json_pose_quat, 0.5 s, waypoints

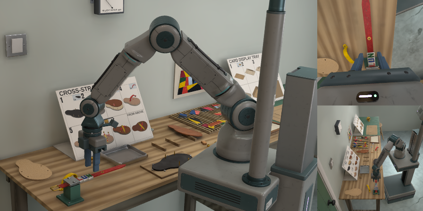R 476 293 103, 1 1 -100, -97 26 -1, 40. Base. Camera -522 1420 837, 51 -80 -32, -83 -55 4
{"arm": {"position": [0.476, 0.293, 0.103], "rotation": [0.007, -0.608, 0.794, 0.000], "gripper": 0.040}, "base": [0.000, 0.000, 0.000]}

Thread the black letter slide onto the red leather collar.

{"arm": {"position": [0.444, 0.106, 0.106], "rotation": [0.004, -0.517, 0.856, 0.000]}}
